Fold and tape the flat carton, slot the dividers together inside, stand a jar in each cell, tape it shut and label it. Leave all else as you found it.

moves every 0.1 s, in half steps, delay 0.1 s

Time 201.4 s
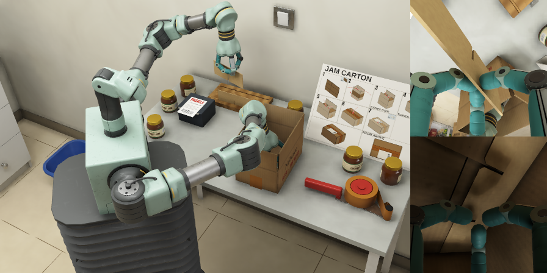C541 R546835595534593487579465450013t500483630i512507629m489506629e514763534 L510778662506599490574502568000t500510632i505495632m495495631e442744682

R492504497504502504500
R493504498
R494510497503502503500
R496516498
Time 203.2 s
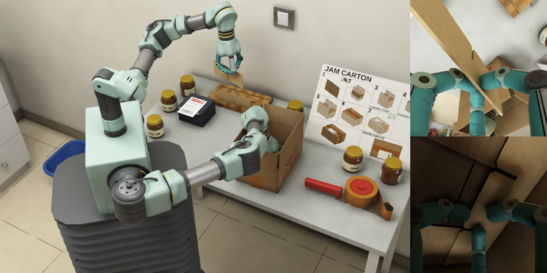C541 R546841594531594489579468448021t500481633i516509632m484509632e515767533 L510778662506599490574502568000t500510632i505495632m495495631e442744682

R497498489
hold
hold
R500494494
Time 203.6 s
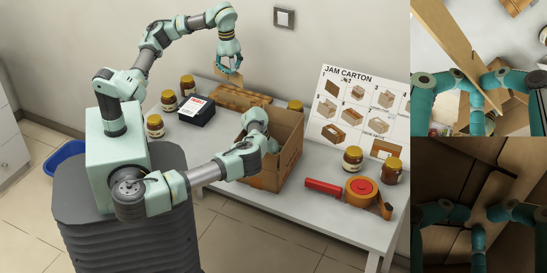C541 R546841593531594489579468448021t500481633i516509632m484509632e515767532 L510778662506599490574502568000t500510632i505495632m495495631e442744682

R500492494500500497500
R500488494499500496500
R500486497497500494500
R500486497497500494500
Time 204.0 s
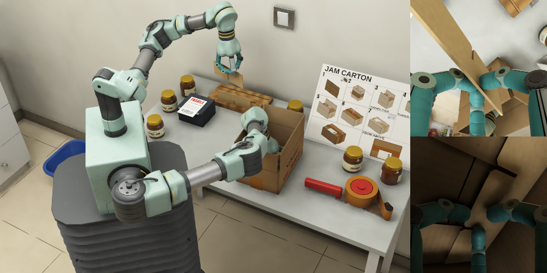C541 R546840592532594488579467448021t500481633i516509632m484509632e516767531 L510778662506599490574502568000t500510632i505495632m495495631e442744682

R500486497497500494500
R500486497497500494500
R499486496497500494500
R499486496497500494500
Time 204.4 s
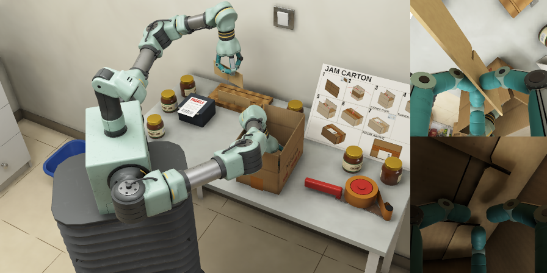C541 R546838592535593487578464449021t500481633i516509632m484509632e515765532 L510778662506599490574502568000t500510632i505495632m495495631e442744682

R502486496497500494500
R502486496497500494500
R503486497497500494500
R503488497
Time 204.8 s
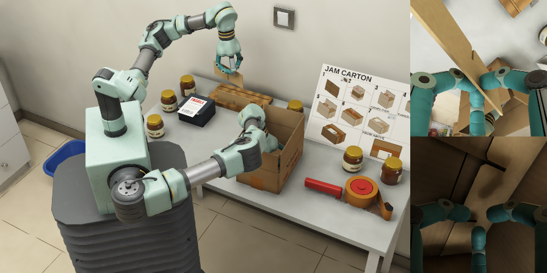C541 R547837592538592485576460449021t500481633i516509632m484509632e515763533 L510778662506599490574502568000t500510632i505495632m495495631e442744682

R504490499499500496500
R504492499
hold
R501494499499500499500
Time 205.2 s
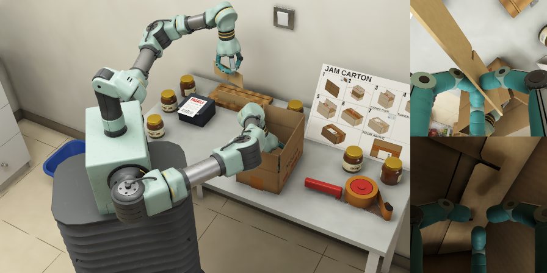C541 R548836592539591485576459449021t500481633i516509632m484509632e515762533 L510778662506599490574502568000t500510632i505495632m495495631e442744682

R501494499
R501492499497500497500
R503490497
R503488497499502496500
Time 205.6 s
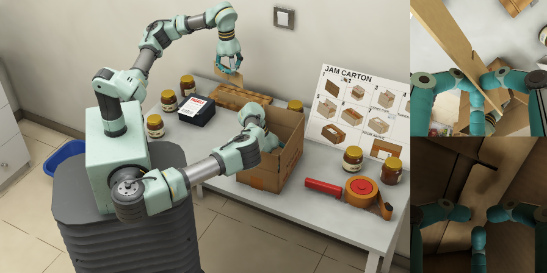C541 R548835592540590484575457450021t500481633i516509632m484509632e514762534 L510778662506599490574502568000t500510632i505495632m495495631e442744682

R504488496499502496500
R503488497
R503490497499500496500
R503490497
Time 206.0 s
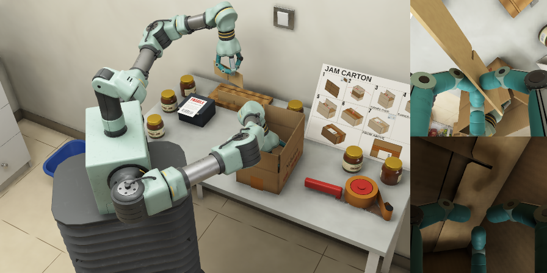C541 R549834592542589483574456450021t500481633i516509632m484509632e514761535 L510778662506599490574502568000t500510632i505495632m495495631e442744682

R504490496499500496500
R504488496
R504488496497500497500
R503488494497500497500
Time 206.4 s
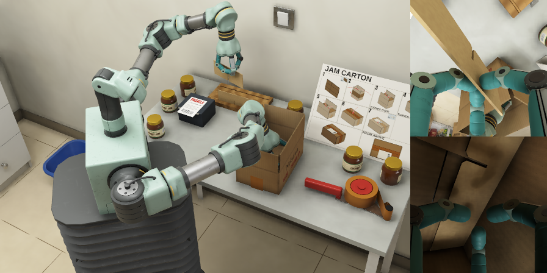C541 R550832592543588482573454450021t500481633i516509632m484509632e514760535 L510778662506599490574502568000t500510632i505495632m495495631e442744682

R503490494499500496500
R502492496
hold
hold
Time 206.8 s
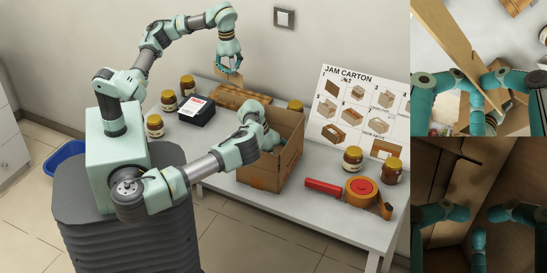C541 R551831592545587481572452450021t500481633i516509632m484509632e514759535 L510778662506599490574502568000t500510632i505495632m495495631e442744682

hold
R493494498506508506500t500492500i507504500m493504500
R487492498511516512500t500488501i510506500m490506500e504516496
R483490500515524516500e506516492
R480490500518526516500t500495500e507514487
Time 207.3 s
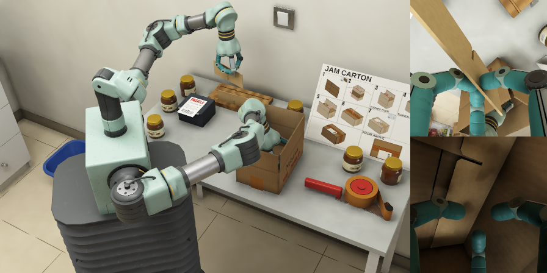C541 R550831592541589482572456446037t500473633i523513632m478513632e514759535 L510778662506599490574502568000t500510632i505495632m495495631e442744682

R480490500519528517500
R480490500519528517500
R479490501519528517500
R477490500519526517500
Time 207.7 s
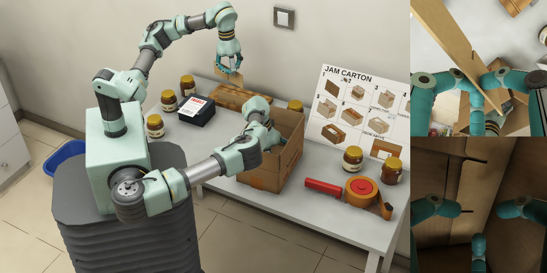C541 R547830592530594486566468432044t500470633i526515632m474515633e515761532 L510778662506599490574502568000t500510632i505495632m495495631e442744682

R479490498519526517500
R479492498519526517500t500497502i505503504m495503504
R480492500517528517500t500493508i512507514m488507514
R483494500515530516500t500482513i515509513m484509513
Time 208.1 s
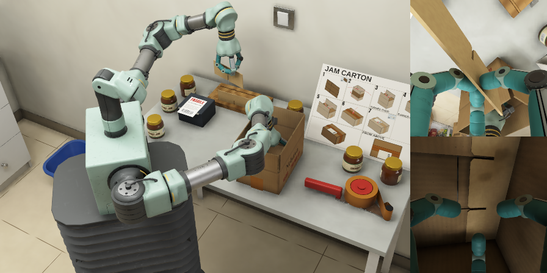C541 R544829593520598492558482420048t500468634i528516635m472516635e517762529 L510778662506599490574502568000t500510632i505495632m495495631e442744682

R484498501512532513500i513507509m487507509
R489502500511534512500
R490504498507536510500
R492506497507536510500
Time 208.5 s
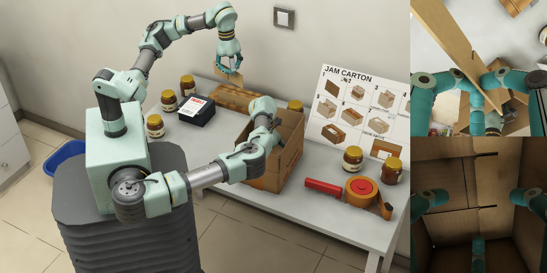C541 R541829593512599496544491411082t500452647i543525646m457524646e518764527 L510778662506599490574502568000t500510632i505495632m495495631e442744682

R490506498505536509500t500498500
R490506498505536509500
R490504498505536509500
R492506497505536509500
